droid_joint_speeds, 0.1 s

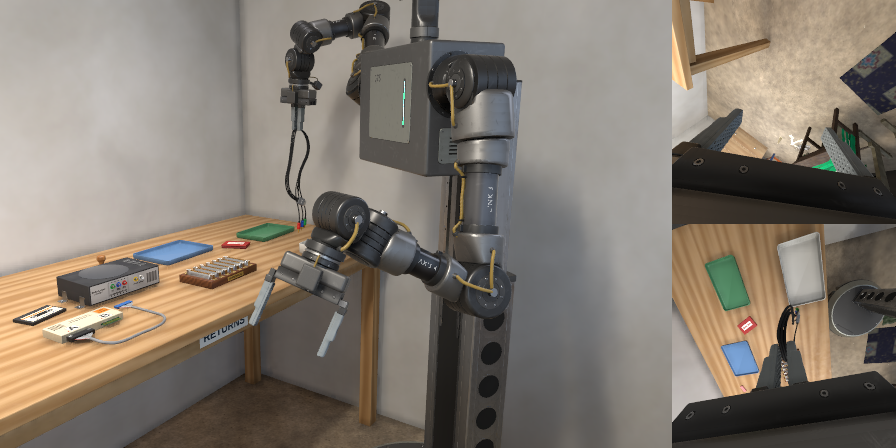R joints 37 135 -42 130 -69 24 66, 178 -598 433, 2 -8 -100, -64 76 -7, 10. L joints 1 12 0 125 20 -99 43, 468 360 154, 47 13 -87, -78 54 -33, 110. Torso joints 865. Base. Camera 677 1148 520, -33 -92 -22, -94 34 1

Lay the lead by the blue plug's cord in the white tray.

[0.00, 0.00, -0.01, -0.01, 0.00, 0.00, -0.01, 0.93, 0.00, 0.01, -0.01, 0.01, 0.00, 0.00, 0.02, 0.00, 0.000, 0.000, 0.000, -0.47]
